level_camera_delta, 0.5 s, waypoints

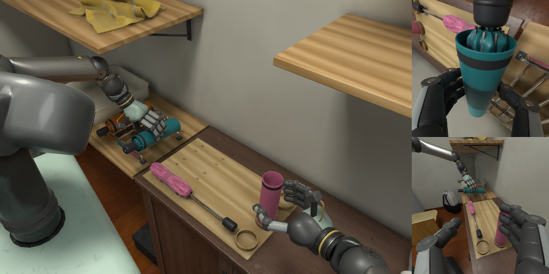R 146 607 483, -50 23 84, 85 -4 52, 70, tips 0 -45 145, 23 42 147, 0 43 147, -23 43 147. L -204 768 918, 52 85 -12, -75 52 42, 50, tips 0 34 144, 23 -31 146, 0 -34 147, -23 -34 147. Base. Camera 901, -1 65 76, 100 2 0

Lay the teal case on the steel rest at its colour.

R500500500t500501500i500500500m500500500r500500500 L422517592551520533485t500471491i500514497m500518496r500517496 B500500500
